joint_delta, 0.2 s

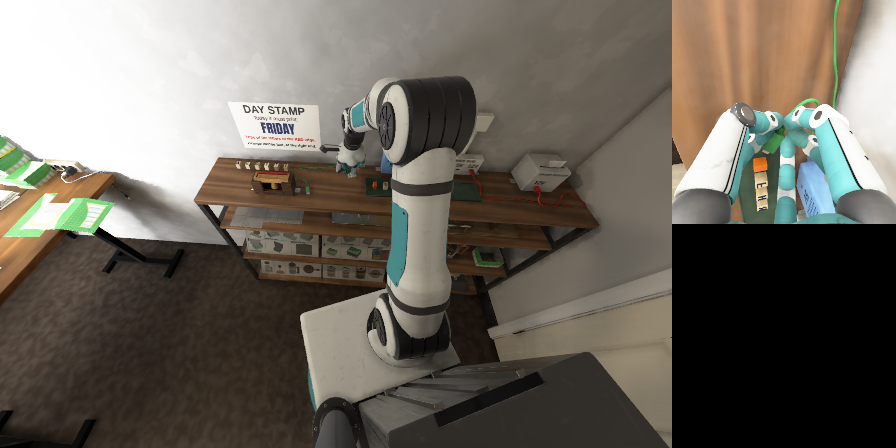R joints 7 25 100 -1 40 64, 662 -75 73, 25 -4 -97, 32 -94 12, 14, tips 0 -15 144, 12 -4 143, 8 10 142, -6 17 145, -15 -10 145. Torso joints 627. Base. Camera 12 166 683, 55 -16 -82, -28 -96 0

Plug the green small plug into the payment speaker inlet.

R521493502501510318510t500494503i507498504m504506504r495499501l496504502 B500500500
